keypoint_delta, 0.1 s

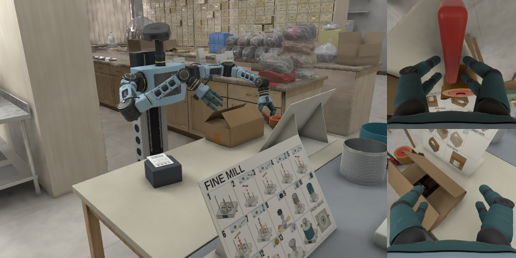R 111 381 1472, 76 64 -8, -10 -1 -99, 100, tips 19 -58 131, 19 58 131, -19 58 131, -19 -57 131. L 437 563 1816, 8 91 -42, 98 0 20, 40, tips 19 28 131, 19 -28 131, -19 -28 131, -19 27 131. Base. Camera 1396, -1 33 95, 100 3 0

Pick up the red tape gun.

R500500500501500504499500495t500500500i500501501m500500500r500500500 L500500500504500501495500499t500501500i500500500m500500500r500500500 B500500500
